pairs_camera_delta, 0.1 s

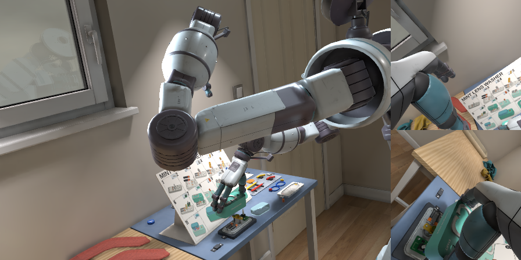R 139 279 1421, -6 91 41, -69 26 -68, 119, tips 21 -15 151, 30 137 149, 6 133 154. L -8 -131 1265, 14 96 24, 72 7 -69, 119, tips 22 14 152, 30 -130 154, 6 -130 154. Base. Camera 740, -14 -96 -24

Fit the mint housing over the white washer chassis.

R: position x=+3 y=+0 z=-3 rotation rx=-0.6 ry=-0.6 rz=-1.2 grip=-4 thumb thumb_x=-2 thumb_y=+22 thumb_z=+3 index index_x=-1 index_y=-29 index_z=+7 middle middle_x=+1 middle_y=-22 middle_z=+2 | L: position x=+0 y=+0 z=+0 | base forward=+0 left=+0 turn_left=+0.0
